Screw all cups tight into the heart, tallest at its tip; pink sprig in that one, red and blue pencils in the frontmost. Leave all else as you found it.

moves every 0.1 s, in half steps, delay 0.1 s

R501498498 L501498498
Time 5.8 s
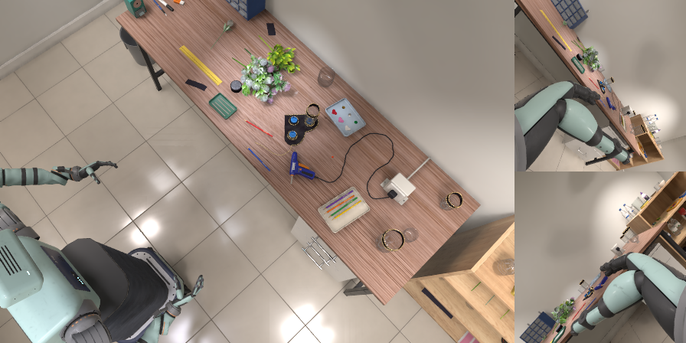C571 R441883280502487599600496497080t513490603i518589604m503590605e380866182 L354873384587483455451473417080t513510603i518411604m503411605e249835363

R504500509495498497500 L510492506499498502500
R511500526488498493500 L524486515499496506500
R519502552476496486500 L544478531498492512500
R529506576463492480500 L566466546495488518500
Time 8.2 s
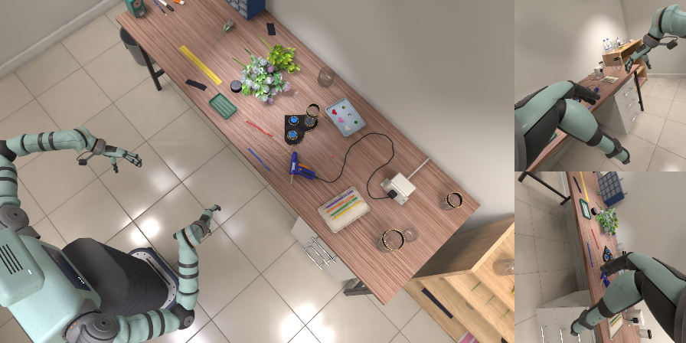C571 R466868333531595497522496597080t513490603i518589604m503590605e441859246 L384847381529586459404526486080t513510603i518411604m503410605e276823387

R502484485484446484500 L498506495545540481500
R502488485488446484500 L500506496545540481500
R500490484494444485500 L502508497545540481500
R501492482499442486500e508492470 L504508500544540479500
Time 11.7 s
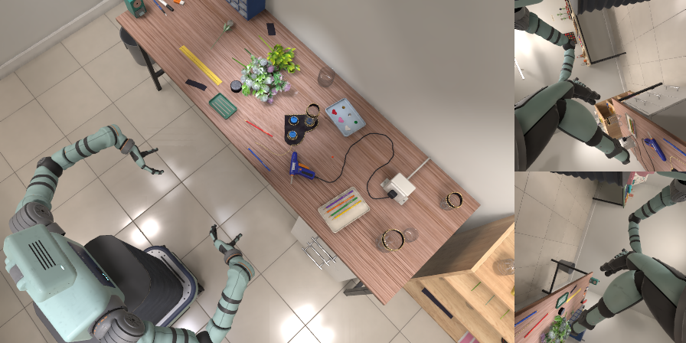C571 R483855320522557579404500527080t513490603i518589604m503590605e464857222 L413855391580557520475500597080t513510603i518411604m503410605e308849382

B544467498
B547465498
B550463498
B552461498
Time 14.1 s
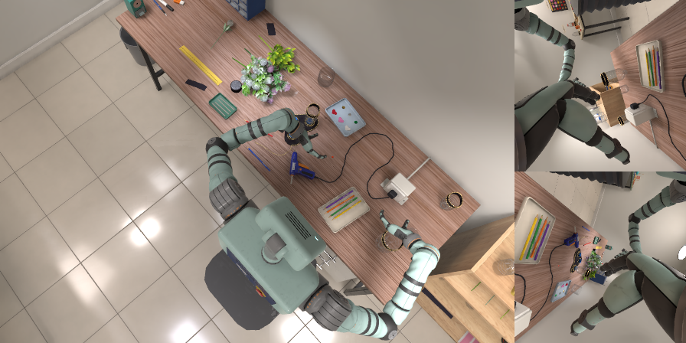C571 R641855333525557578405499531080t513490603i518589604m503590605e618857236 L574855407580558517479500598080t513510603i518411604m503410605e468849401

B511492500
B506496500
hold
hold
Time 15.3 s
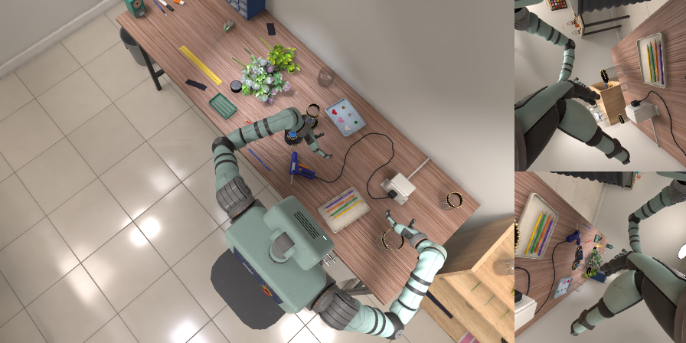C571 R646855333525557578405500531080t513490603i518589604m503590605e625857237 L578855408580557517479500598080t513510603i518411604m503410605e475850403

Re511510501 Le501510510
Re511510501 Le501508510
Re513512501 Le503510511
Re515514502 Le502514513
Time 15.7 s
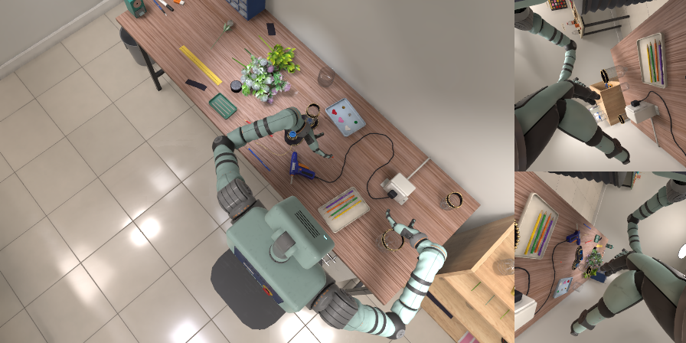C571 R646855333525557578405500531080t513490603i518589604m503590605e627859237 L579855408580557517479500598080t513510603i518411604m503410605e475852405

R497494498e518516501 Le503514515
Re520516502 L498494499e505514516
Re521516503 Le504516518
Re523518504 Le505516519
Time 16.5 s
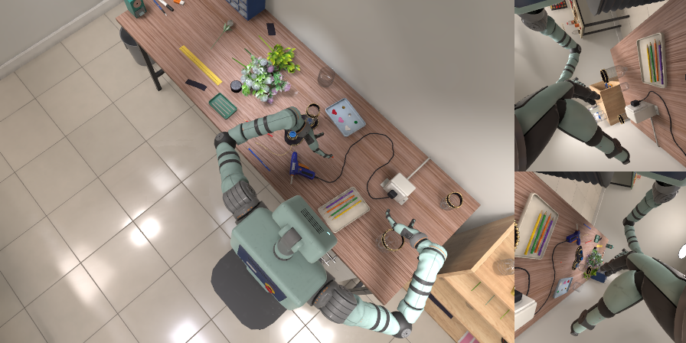C571 R646855333525557578405500531080t513490603i518589604m503590605e635866237 L578855408580557517479500598080t513510603i518411604m503410605e476858411

Re524518506 Le507518520
Re524518506 Le508518518
Re524516506 Le508516518
Re524516506 Le508516518
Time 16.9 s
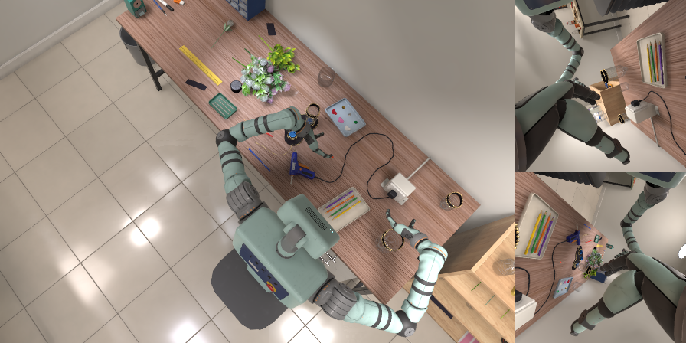C571 R646854333525557578405500531080t513490603i518589604m503590605e642870238 L578855408580558517479500598080t513510603i518411604m503410605e477862417

Re524516506 Le510518519
Re526514507 Le510518519
Re525516509 Le510516519
Re525516509 Le511516517
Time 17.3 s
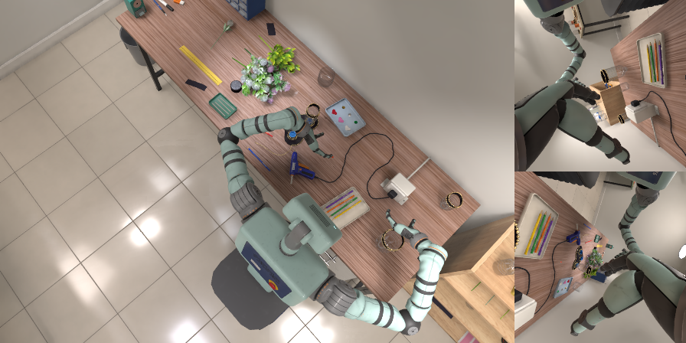C571 R646855333525557578405500531080t513490603i518589604m503590605e646872239 L578855408580557517479500598080t513510603i518411604m503410605e479864420

Re523514508 Le513518518
R497498498e522514510 Le513518518
Re522516510 Le514516517
Re521514512 Le514518517
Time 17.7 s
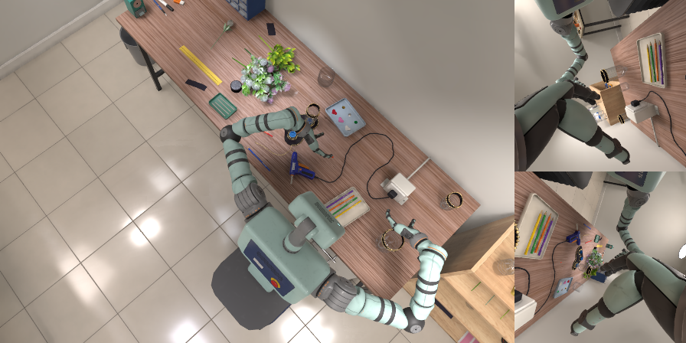C571 R646855333525557578405500531080t513490603i518589604m503590605e651875240 L578854408580557517479500598080t513510603i518411604m503410605e481867424

Re521514512 Le514518517
R498498499e521514512 L498498499e514516517
Re520514513 Le515516515
Re515512510 Le512514511
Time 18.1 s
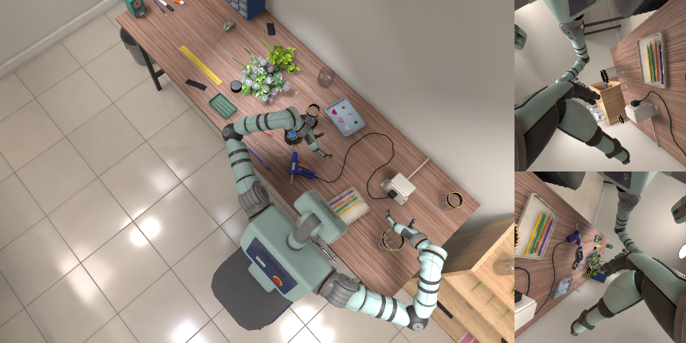C571 R646855333525557578405500531080t513490603i518589604m503590605e656877242 L578855408580558517479500598080t513510603i518411604m503410605e483870427

R499498497e511510509 Le511512509
Re510510508 L497498498e510512508
L498502499e508514507
R500500500 L500502500e507506504
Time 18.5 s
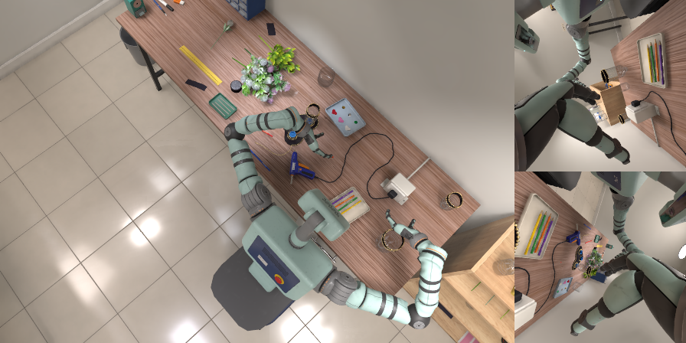C571 R646855333525557578405500531080t513490603i518589604m503590605e658879243 L578854408580557517479500598080t513510603i518411604m503410605e485873429

Le507508504
R498502499
hold
hold
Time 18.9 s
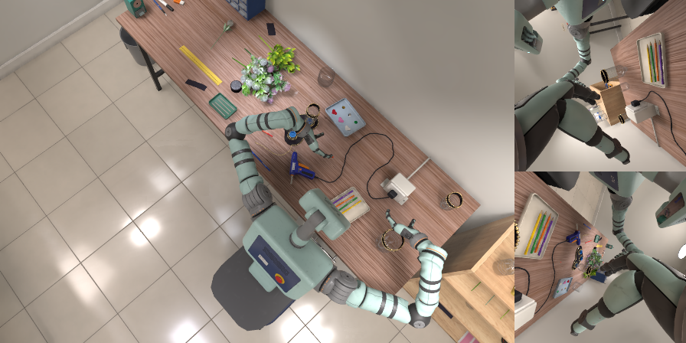C571 R646855333525557578405500531080t513490603i518589604m503590605e659879244 L578855408580557517479500598080t513510603i518411604m503410605e485873430

hold
R515506506500510500500
R532516516500520500500
R552528526500534500500
R570538534500546500500
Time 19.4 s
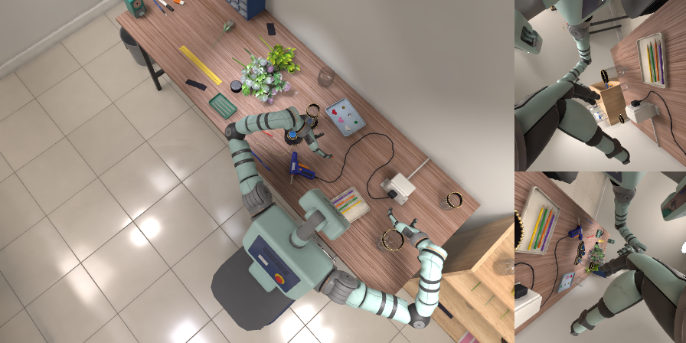C571 R649857335531557576407500538080t513490603i518589604m503590605e659880244 L578855408580557517479500598080t513510603i518411604m503410605e485874430

R580542537500552500500
R582542541500554500500
R582542541501554498500e510510528
R582542541501556498500e513514539
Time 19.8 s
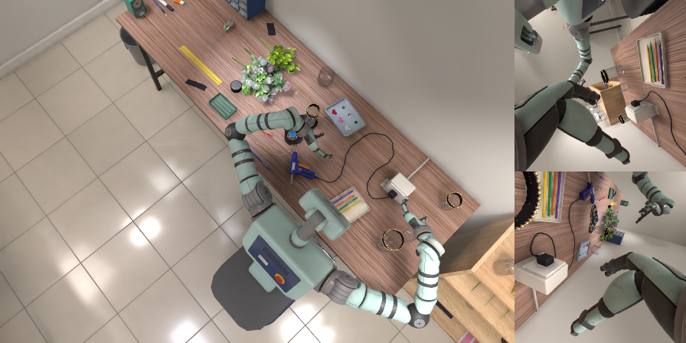C571 R670867344559558556431500572080t513490603i518589604m503590605e660882246 L578855408580557517479500598080t513510603i518411604m503410605e485874430

R583542544500556500500e515516552
R583540544501554498500e513520562
R583542539501548498500e510528565
R584546535501540498500
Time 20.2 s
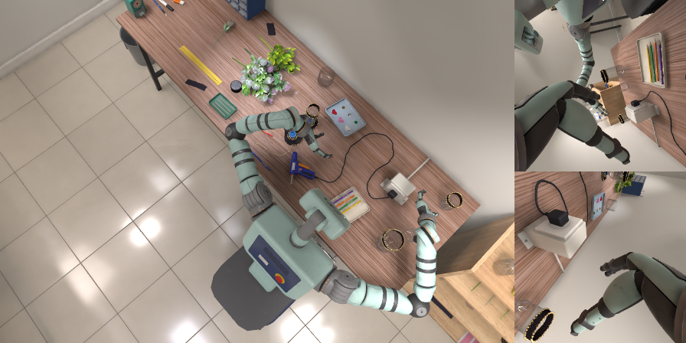C571 R687876352575558532461500592080t513490603i518589604m503590605e662884254 L579855408580557517479500598080t513510603i518411604m503410605e485874430

R583552528501524498500
R580554521501512498500
R562542512
R540528506
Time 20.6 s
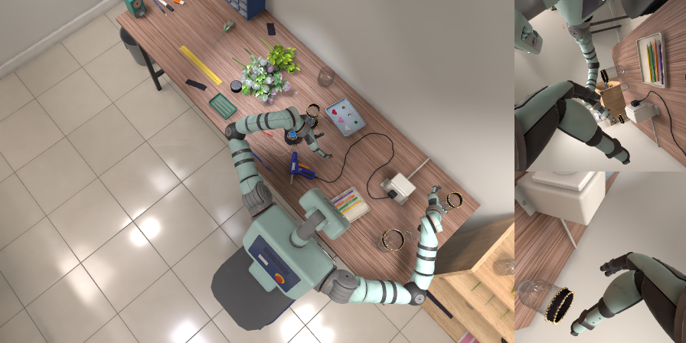C571 R705887358580558517480500598080t513490603i518589604m503590605e662891264 L579855408580557517479500598080t513510603i518411604m503410605e485874430

R518512501
R505502498
R499498497500500500500
R498498499
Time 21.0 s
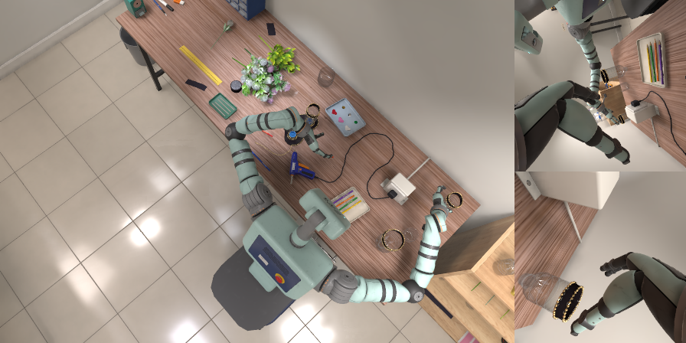C571 R711891359580557516480500598080t513490603i518589604m503590605e662893266 L578855408580557517479500598080t513510603i518411604m503410605e485874430

hold
R507508499
R517518498
R529530498
R538536501
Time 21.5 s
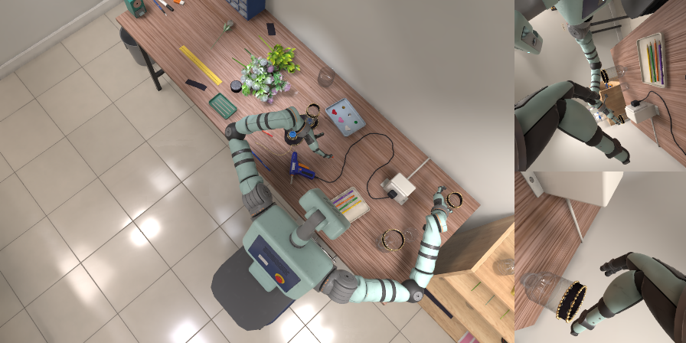C571 R713894359580558516480500598080t513490603i518589604m503590605e662894266 L578855408580557517479500598080t513510603i518411604m503410605e485874430

R540532502
R535526503
R525518505
R517510503
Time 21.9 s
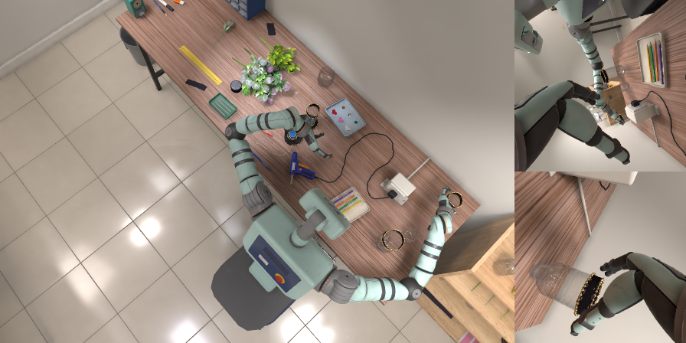C571 R722901360580558516480500598080t513490603i518589604m503590605e661896269 L579855408580557517479500598080t513510603i518411604m503410605e485874430

R507502499
hold
hold
hold
Rt500502501i500498501m500497500
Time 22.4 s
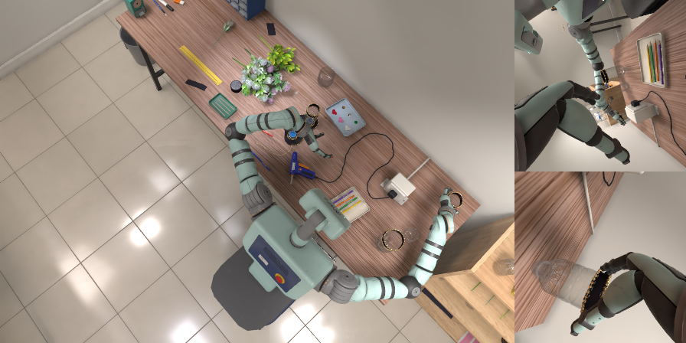C571 R724903361580558516480500598080t513490603i518589604m503590605e661897270 L578855408580557517479500598080t513510603i518411604m503410605e485874430

Rt500505501i500495501m500495500
Rm500495500
Rt500505500i500495500m500495500
Rt500506500i500495500m500495500
Rt500506500i500495500m500495500
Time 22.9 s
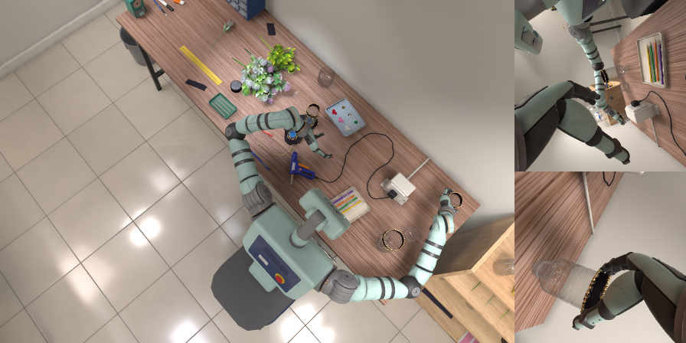C571 R724903361580558516480500598074t513496604i518582605m503584605e661897270 L579855408580557517479500598080t513510603i518411604m503410605e485874430

Rt500506500i500495500m500495500
Rt500506500i500498500m500495500
Rt500501500i500501500m500495500
Rt500506501i500496501m500499500
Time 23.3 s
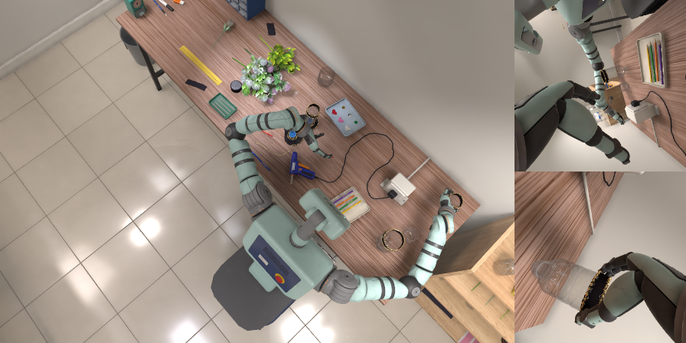C571 R724903361580558516480500598066t513500604i518579605m504579605e661897270 L579855408580557517479500598080t513510603i518411604m503410605e485874430

Rt500512501i500492501m500498500
Rt500517501i500490501m500496500
R498496499t500516500m500495500
R498490499
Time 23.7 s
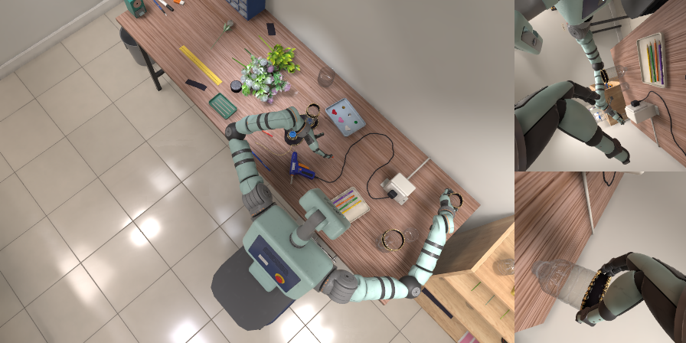C571 R724903361580558516480500598064t513502605i518578606m503579605e661897270 L579855408580557517479500598080t513510603i518411604m503410605e485874430

R498482499i499490500
R499466497t501513500
R493448496500498500500
R466434491500486500500
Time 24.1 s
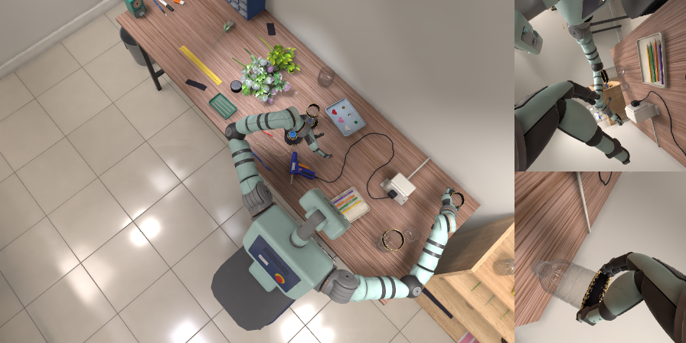C571 R724898361580558516480500598063t513503605i517578605m503578605e661895271 L579855408580557517479500598080t513510603i518411604m503410605e485874430

R438430484500474500500
R420436479500466500500
R411446476500462500500
R406450475500460500500
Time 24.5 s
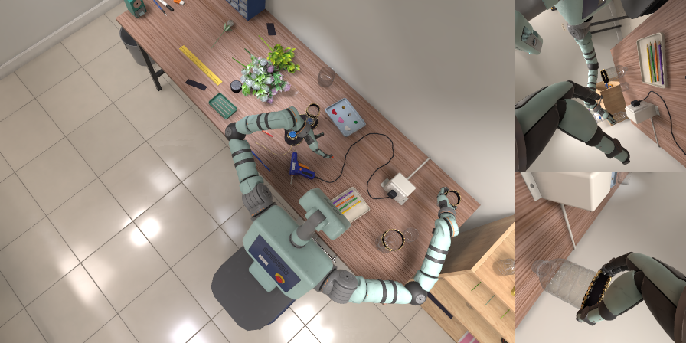C571 R710884358576557532461500592062t513503605i517578605m503578605e663889264 L578855408580557517479500598080t513510603i518411604m503410605e485874430

R405450477499458502500
R405450477501458503500
R408450476502458501500
R408450476500458500500e499490490
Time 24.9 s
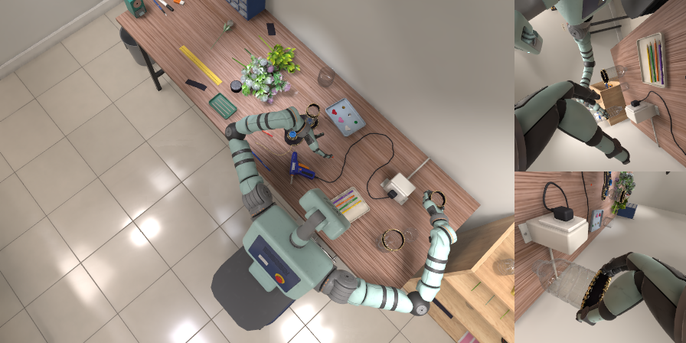C571 R687873353560557556432500573062t513503605i517578605m503578605e661883253 L579855408580557517479500598080t513510603i518411604m503410605e485874430

R411452478499460502500
R431462485499468502500
R454474488500478500500
R476486494
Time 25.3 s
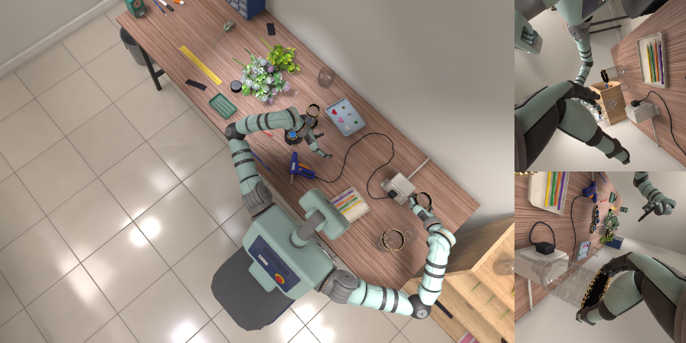C571 R671865350546557568417500556062t513503605i517578605m503578605e661881252 L578855408580557517479500598080t513510603i518411604m503410605e485874430

hold
R497496498
hold
hold
hold
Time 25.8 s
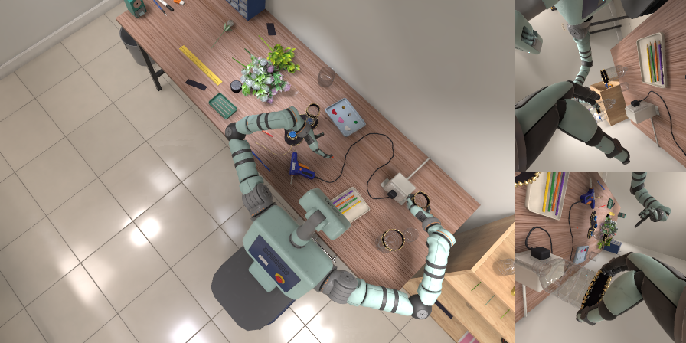C571 R670864350545557568416500555062t513503605i517578605m503578605e661880252 L579855408580557517479500598080t513510603i518411604m503410605e485874430

R499492497 L497492498
R497480496e498488503 L496480495e505492498
R496466495t499513500i500491501e492472502 L494468494501500498500e506482497
R494454494503500499500e488458500 L494456494e504468493
R494448494e489454503 L493448496e507460492
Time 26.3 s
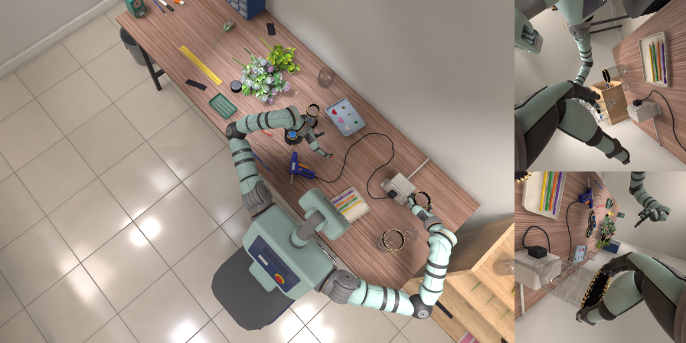C571 R670859349545557569416500555062t513503605i517578605m503578605e660874251 L578850407581557517479500598080t513510603i518411604m503410605e486869429

R497444496500500500500e491452509 L497444498e508456493
R500456500e491458509 L500456500e507462492
R500462500e488462505 L500462500e503466490
R498458499e488458505 L498458499e503462490
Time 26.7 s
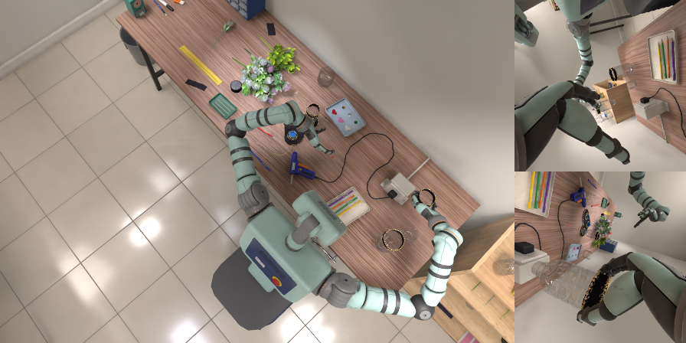C571 R670849349545557569416500555062t512503605i518578606m503578605e658866251 L577840407581557517479500598080t513510603i518411604m503410605e486861427

R498458499e488458505 L497458498e501462489
R498460499e488460505 L497460498e501464489
R498456499t502513500m500495500e488456505 L500456500e503460490
R498458499e488458505 L500458500e503460490
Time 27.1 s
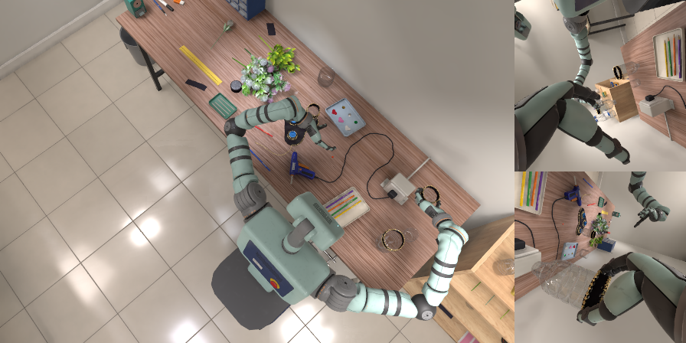C571 R670839349545557569416500555062t512503605i518578606m503578605e654853252 L577830407581557517479500598080t513510603i518411604m503410605e486850425

R501458498e488458505 L500458500e503460490
R500460500e489458508 L500458500e503460490
R500460500e489460508 L500460500e503462490
R500460500e489460508 L500460500e505462491
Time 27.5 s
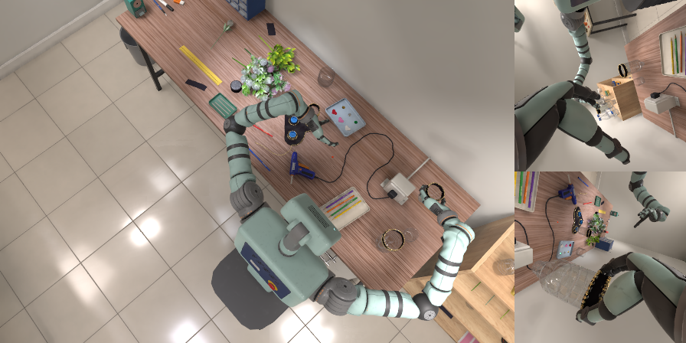C571 R670831349545557569416500555062t513503605i518578606m503578605e652846252 L578822407581557517479500598080t513510603i518411604m503410605e486843423

R500464500e489462508 L500464500e503464490
R500474500e488468505 L500474500e500470491
R500488500499500502500e493482505 L500486500
Re499496506 L500496500499500502500
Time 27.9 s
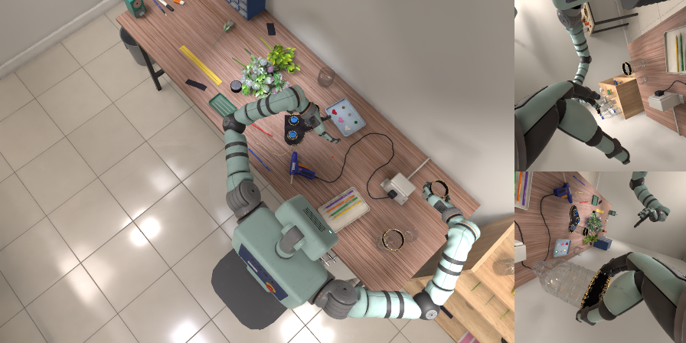C571 R670824350545557569416500555062t513503605i518578606m503578605e650838253 L578815407581557517479500598080t513510603i518411604m503410605e486835421

R500500500
hold
hold
hold
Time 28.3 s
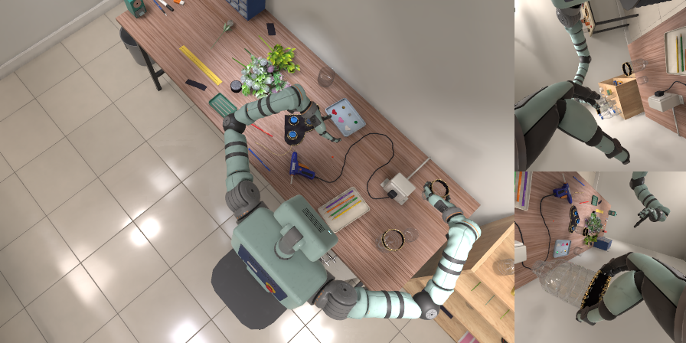C571 R671825350544558569416499555062t513503605i518578606m503578605e650838253 L579815408580558517479500598080t513510603i518411604m503410605e486835421

B500502500
B500508500
B500516500
Rt499513500 B500525499
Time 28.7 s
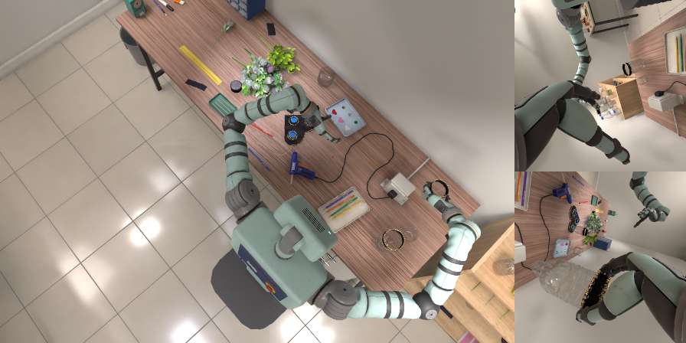C571 R670825351544557569416499555062t513503605i518578606m503578605e647838255 L578815408580558517479500598080t513510603i518411604m503410605e484835423

B499534499
B499543499
B499550499
B500555499
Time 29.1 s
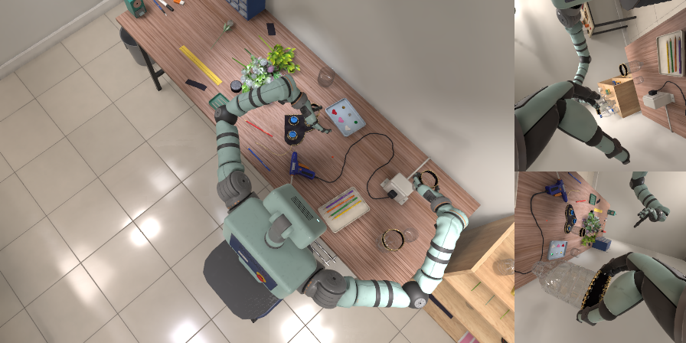C571 R660825361544557569416499555062t512503605i518578606m503578605e639837264 L568815419580558517480500598080t513510603i518411604m503410605e475835432

B500560499
B499564498
B499567498
B499568498
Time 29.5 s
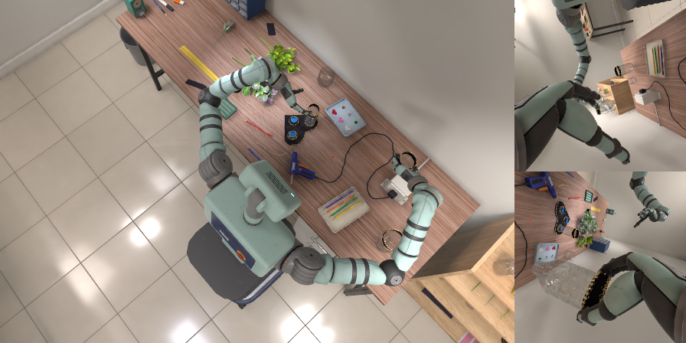C571 R641825382545557568417499555062t512503605i518578606m503578605e616838288 L549815441580558516480500598080t513510603i518411604m503410605e454835457

B499568499
B499567499
Rt501513500 B499565498
B500561498
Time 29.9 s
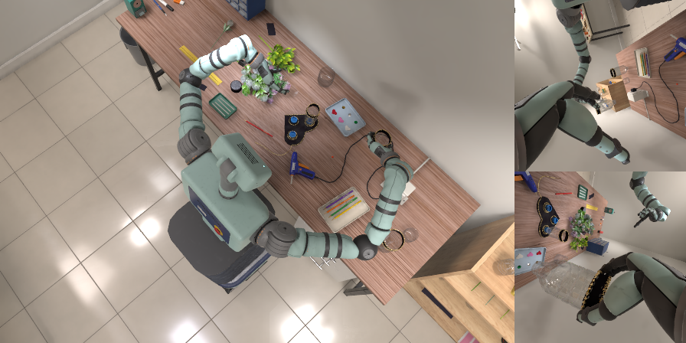C571 R622824401545557568417500556062t512503605i518578606m503578605e601838304 L531815460580557516481500598080t513510603i518411604m503410605e439835474

B500556499
B499550499
B499543499
B500535499
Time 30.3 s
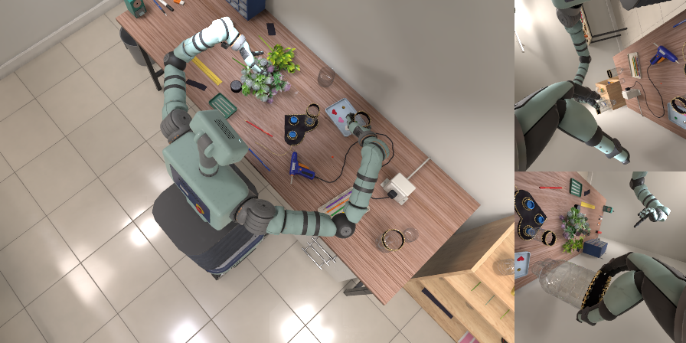C571 R606824420546558568417500556062t512503605i518578606m503578605e584838323 L514815479580557515481500598080t513510603i518411604m503410605e423835493

B500527499
R504498493500500500500 B499518500
R504498493 B500509500
hold
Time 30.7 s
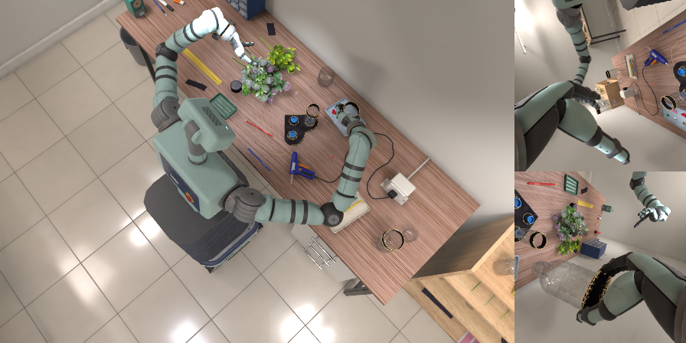C571 R597824429546558568417500556062t512503605i518578606m503578605e575837331 L506815489581557515481500598080t513510603i518411604m503410605e415835503

hold
hold
hold
hold
